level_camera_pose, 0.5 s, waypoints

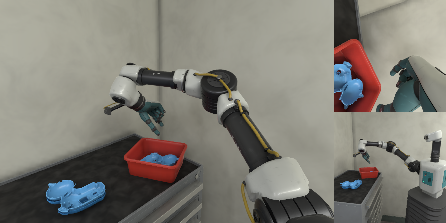R -31 313 748, 56 82 -8, 16 -2 99, 45, tips 15 5 124, 15 88 125, 6 43 74, -10 40 66, -21 40 59. Camera 480, 0 31 95, 100 0 0
R492578437556582492516498599045t500500500i500500500m500500500r500500500l500500500

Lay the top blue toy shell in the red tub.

R492577437556582492516498599045
